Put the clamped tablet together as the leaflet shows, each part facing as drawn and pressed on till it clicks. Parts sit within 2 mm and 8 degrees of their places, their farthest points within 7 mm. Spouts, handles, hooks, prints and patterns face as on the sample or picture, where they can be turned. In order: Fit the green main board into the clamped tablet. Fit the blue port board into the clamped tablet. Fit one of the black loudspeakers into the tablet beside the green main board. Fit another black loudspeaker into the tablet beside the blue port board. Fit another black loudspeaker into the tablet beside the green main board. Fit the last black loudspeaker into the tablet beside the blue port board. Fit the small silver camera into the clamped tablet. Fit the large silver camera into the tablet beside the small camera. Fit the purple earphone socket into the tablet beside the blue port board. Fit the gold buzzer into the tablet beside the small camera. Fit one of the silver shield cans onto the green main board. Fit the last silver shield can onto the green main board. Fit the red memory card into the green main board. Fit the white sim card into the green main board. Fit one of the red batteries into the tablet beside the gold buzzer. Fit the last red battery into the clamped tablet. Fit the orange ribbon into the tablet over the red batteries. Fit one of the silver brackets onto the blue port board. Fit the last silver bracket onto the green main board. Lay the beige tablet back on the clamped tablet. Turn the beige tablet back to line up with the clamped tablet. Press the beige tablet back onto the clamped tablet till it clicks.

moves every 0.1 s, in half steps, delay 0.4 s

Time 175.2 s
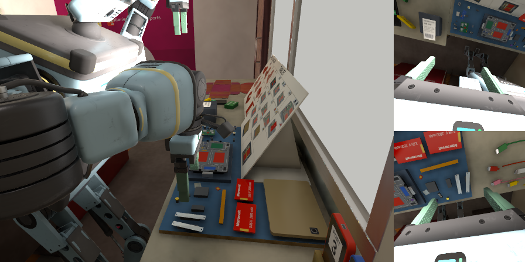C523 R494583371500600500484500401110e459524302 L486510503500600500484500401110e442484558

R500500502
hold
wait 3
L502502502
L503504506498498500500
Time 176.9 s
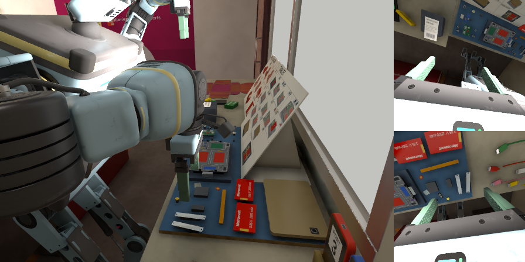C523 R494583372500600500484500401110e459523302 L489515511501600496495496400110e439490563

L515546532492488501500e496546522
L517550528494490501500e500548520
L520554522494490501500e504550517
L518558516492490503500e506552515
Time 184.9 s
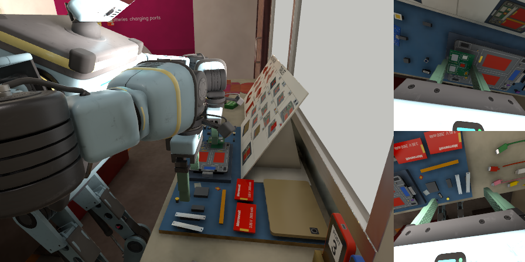C523 R494583371500600500484500401110e459523302 L514600457500600501484501401053e500546534

hold
L500506500
L500512498
L500510498
L500504500500500500510
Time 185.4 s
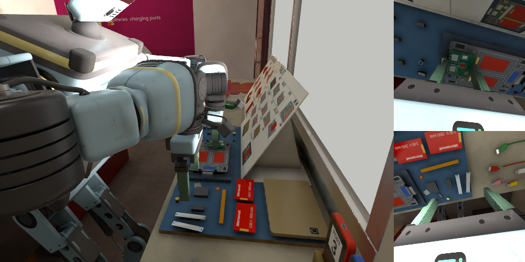C523 R494583372500600500484500401110e459523302 L514602456500600501483501401053e501547531

L500502500500500500505
L500500500
L500494500
L500488500
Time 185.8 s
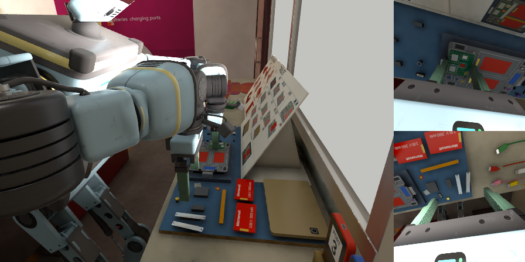C523 R494583372500600500484500401110e459523302 L514603455500600501483501401054e501548531

L500490500
hold
hold
L502500500500500500468
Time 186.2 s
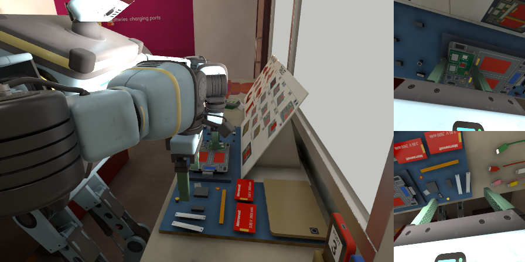C523 R494583372500600500484500401110e459523302 L514603455500600501483501401058e501548531

hold
hold
hold
hold
hold
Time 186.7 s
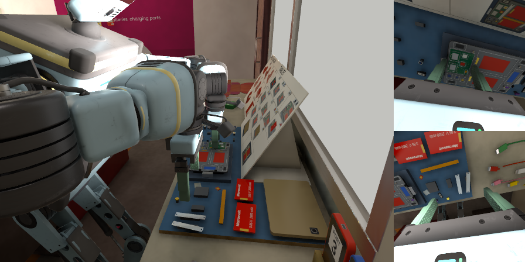C523 R494583372500600500484500401110e459523302 L514602455500600501483501401054e501547531

L500504500
L500514500
L498522500
L498524500
L500528500500500500500
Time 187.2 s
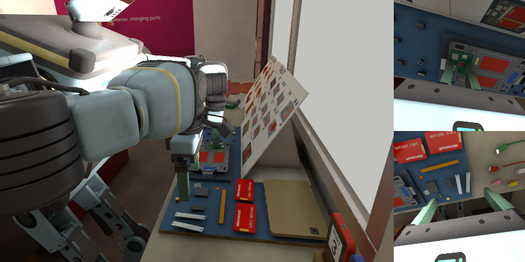C523 R494583372500600500484500401110e459523302 L514602455500600501483501401026e501547531

hold
hold
hold
hold
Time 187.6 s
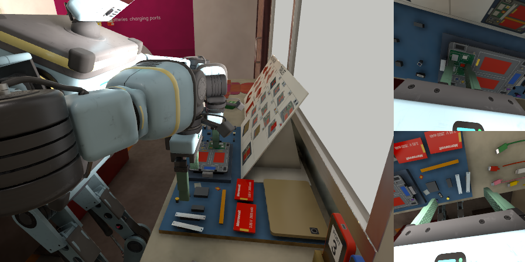C523 R494583372500600500484500401110e459523302 L514603456501600501483501401026e501548531

L498508500
L500488502
L503474510500502502500
L510466523498506500505
L520476553500510500500
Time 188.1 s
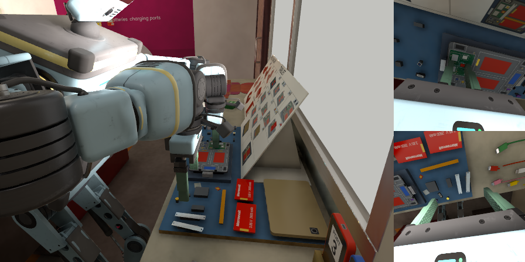C523 R494583372500600500484500401110e459523302 L514603456501600501483501401026e501548531

L531488580500512500500
L538498593500512500500
L538508593500514500500
L536516591500514500500e456490551
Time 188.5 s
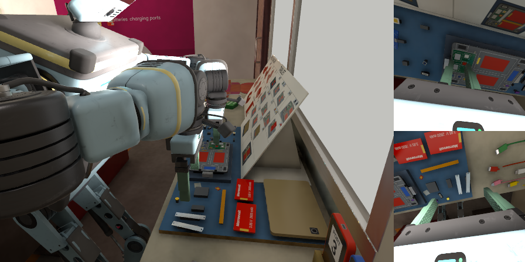C523 R494583371500600500484500401110e459523302 L515599458501600501481501402026e500546534

L534522588500514500500e459490544
L533526580502514500500
L529530568502514500500
L517528544500510500500
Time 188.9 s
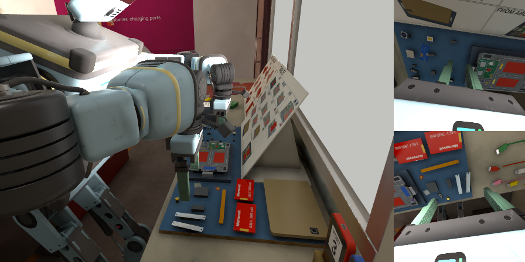C523 R494583372500600500484500401110e459523302 L523598477500600500472501404031e491543547

L508522521500506498500
L503512506
hold
L500500500
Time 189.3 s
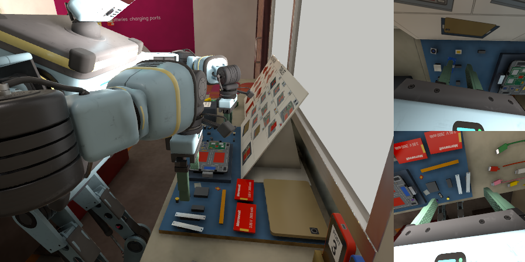C523 R494583372500600500484500401110e459523302 L530604494500600501461501408031e483543555

hold
L500502500
L500512500
L500522500
L500522500
L500514500
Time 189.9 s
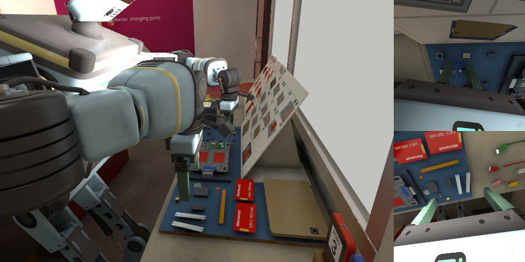C523 R494583372500600500484500401110e459523302 L531607497501600501459501409031e482543556

L500506500
L500502500
hold
hold
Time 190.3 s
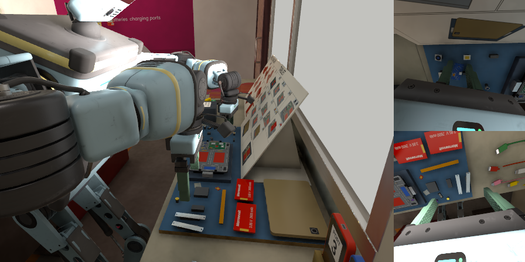C523 R494583372500600500484500401110e459523302 L531610497500600501459501409031e482545556

L500500500500498502488
hold
L500500500500500500500
hold
L500498500
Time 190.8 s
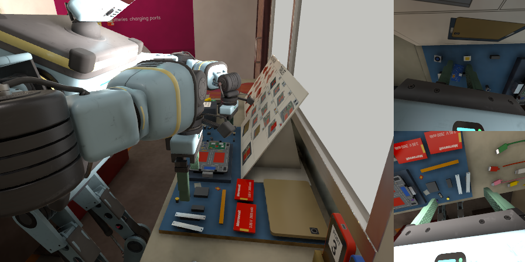C523 R494583372500600500484500401110e459523302 L531611497500600501459501409030e482545555

L500492500
L500488496
L499488492
L496490477
L491490457
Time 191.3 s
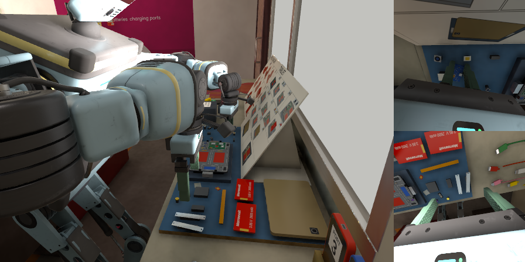C523 R494583372500600500484500401110e459523302 L531611497500600501460501409022e482545555

L483498440
L483504438
L493502457
hold
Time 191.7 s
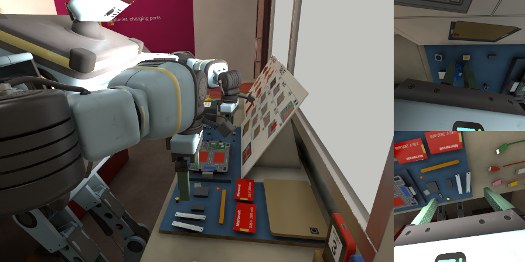C523 R494583372500600500484500401110e459523302 L531608496501600502460502408021e483544555

L498502498
hold
hold
L500498500498492498500
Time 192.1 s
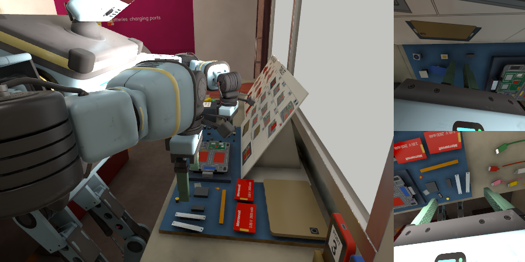C523 R494583371500600500484500401110e459523302 L529608484500600501459501409019e488546549

L502496502497480494512
L500490504498462486500
L499486508496446479500
L498486514496438477500
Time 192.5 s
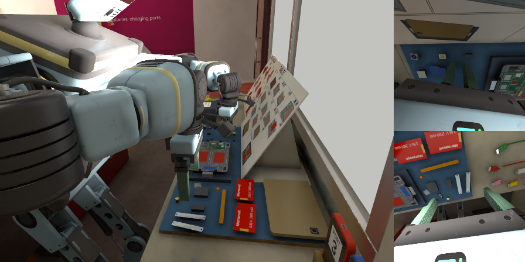C523 R494583372500600500484500401110e459523302 L528608484500600501460501409019e488546549

L498488518501434476500
L496492520503434476500
L496494522505434476500
L497496524508434479500
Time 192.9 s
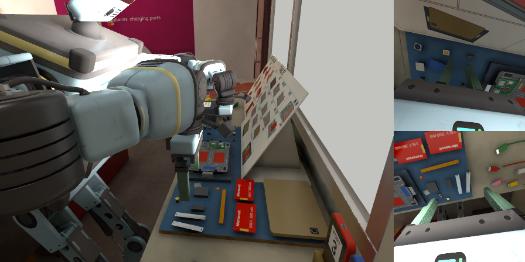C523 R494583372500600500484500401110e459523302 L528606485510599500486501401031e485546552

L498498522512434479500
L496500522514434481500e527508471
L496500522516434484500
L498502522518434484500e537504460
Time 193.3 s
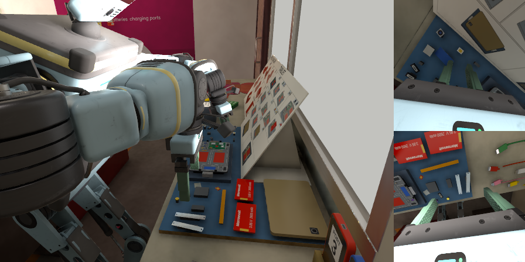C523 R494583372500600500484500401110e459523302 L528604489526596510535501406031e483547554

L496506518520436486500e541490454
L497504512517448492500e539478456
L499502506513466495500e528478469
L500504504506482499500
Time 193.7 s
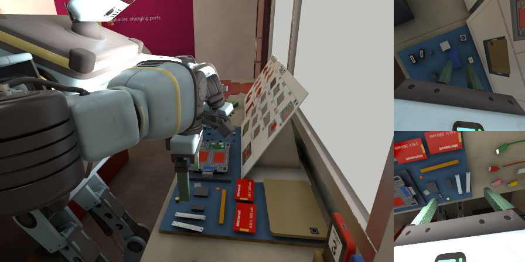C523 R494583372500600500484500401110e459523302 L527603494529589534575501434031e488549549

hold
hold
L500500500500500500500
hold
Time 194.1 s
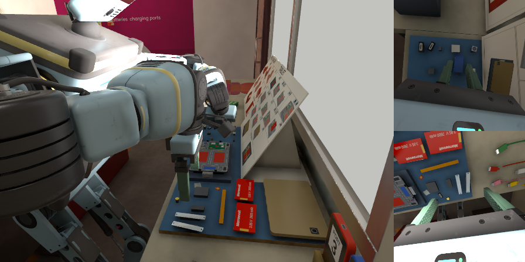C523 R494583371500600500484500401110e459523302 L527605497519582554594500467031e495546540

L500508498500498500500e505496494
L500520500500496500500e505496494
L502520500e505498494
L500516500e505494494
L500508500
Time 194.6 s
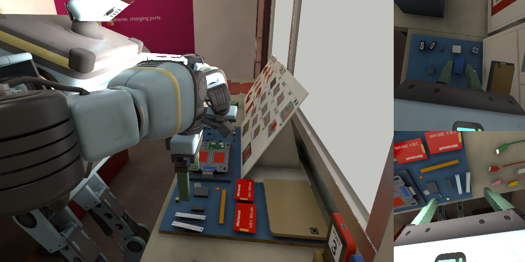C523 R494583372500600500484500401110e459523302 L527605497517581555596500470031e496546540

hold
hold
hold
hold
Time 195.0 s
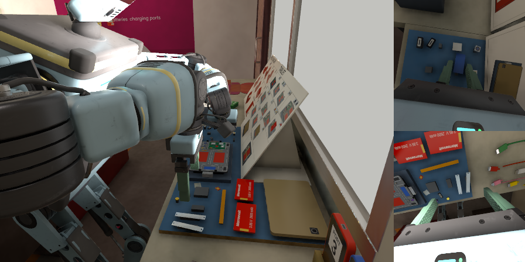C523 R494583372500600500484500401110e459523302 L527609497516581556596501472031e497545538

hold
L498502498
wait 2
L500498500500498498487
hold
L500500500500500500500
hold
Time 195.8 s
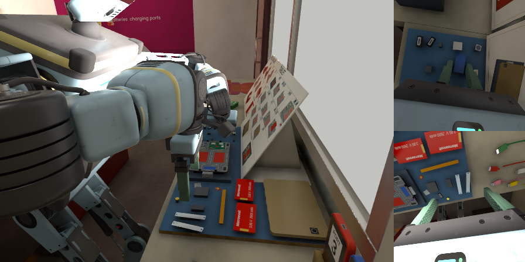C523 R494583372500600500484500401110e459523302 L526609497516581556596500472031e497545538

L500500500500500500495
L500492496
L499482492e507482493
L499482492494500501500e502472502
L498488496485500504500e492476515
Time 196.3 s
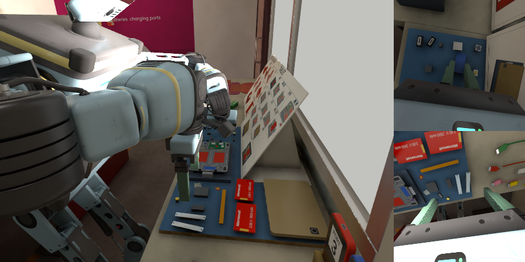C523 R494583372500600500484500401110e459523302 L526609497516581556596500473022e497545538

L498490498475500507500
L499484494465500510500
L497480490456498511500
L497482488456498513500
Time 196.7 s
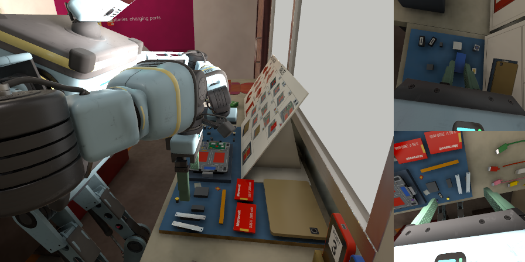C523 R494583371500600500484500401110e459523302 L526606495516582555596499473022e498541538

L498486486456498511500
L498488484456498511500
L496490481456498511500
L496492479456498511500
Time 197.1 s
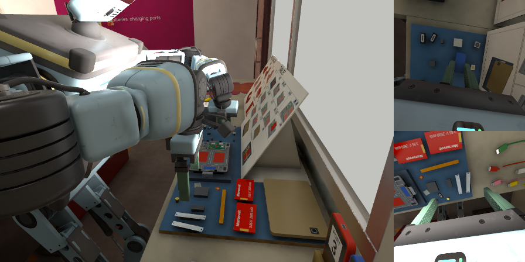C523 R494583372500600500484500401110e459523302 L526603494509594533596500473022e491538547

L496494479456498511500
L496494479455498511500
L494496479455500511500
L494498479456500511500
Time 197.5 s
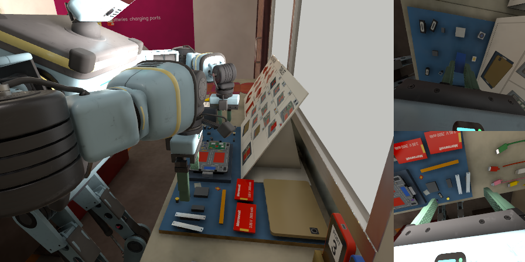C523 R494583372500600500484500401110e459523302 L525600490500600500597500475022e483539555

L496498479457498509500
L496500479457498509500
L496502479456498511500
L494506479455498511500
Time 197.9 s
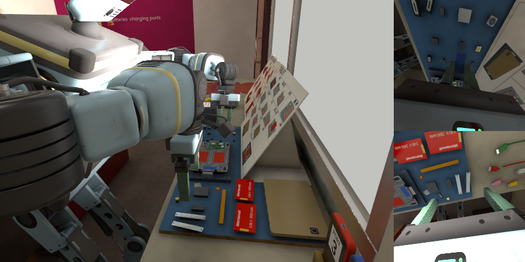C523 R494583372500600500484500401110e459523302 L524599486491594467597500476022e476541560

L496508481455498509500
L498508486457498509500
L499508492465500508500
L500506496477500506500
